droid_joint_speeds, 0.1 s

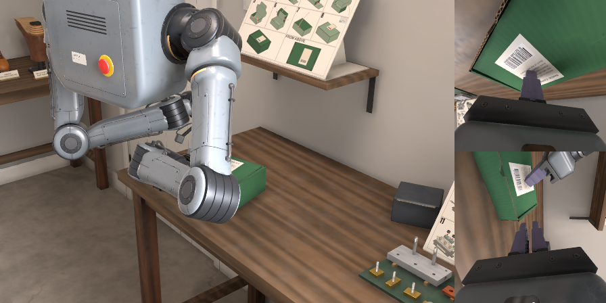R joints -43 32 -65 131 66 0 83, 193 -125 150, 90 5 -44, 43 3 90, 12. L joints -14 -3 -40 116 30 -81 -47, 338 -32 95, 27 -33 -90, 79 62 1, 0. Torso joints 533. Base. Camera -865 -1037 850, 70 58 -42, 64 -77 0

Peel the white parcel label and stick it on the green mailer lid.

[0.00, 0.00, 0.00, 0.00, 0.00, 0.00, 0.00, 0.87, 0.00, 0.00, 0.00, 0.00, 0.00, 0.00, 0.00, 1.00, 0.000, 0.000, 0.000, 0.00]
